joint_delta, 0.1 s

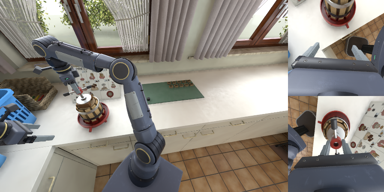R joints 4 34 31 54 -36 102 -45, 542 -219 301, 0 0 -100, 89 -46 0, 37. L joints -10 35 16 76 -6 67 -61, 523 13 217, 3 -42 -91, -100 -8 0, 110. Torso joints 583. Base. Head -59 46. Camera 16 -69 664, 36 -59 -72, -86 -52 0

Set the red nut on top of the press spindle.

R513497499533504471506490 B500500500
